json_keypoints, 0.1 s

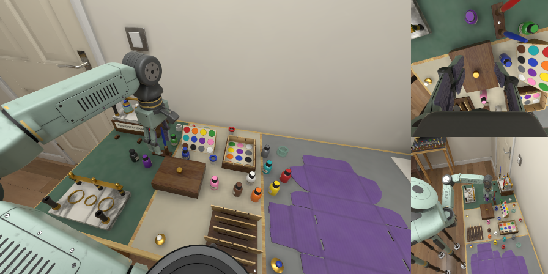R 652 97 155, -1 0 -100, 82 -57 -1, 55. Base. Camera 239 -9 547, 73 -8 -68, -11 -99 0
{"arm": {"points": [653.3, 96.5, 274.8, 621.3, 118.1, 155.2, 683.1, 75.4, 154.5]}, "base": [0.0, 0.0, 0.000]}

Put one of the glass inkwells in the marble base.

{"arm": {"points": [692.3, 58.8, 274.8, 660.4, 78.9, 154.9, 724.0, 39.0, 154.8]}}
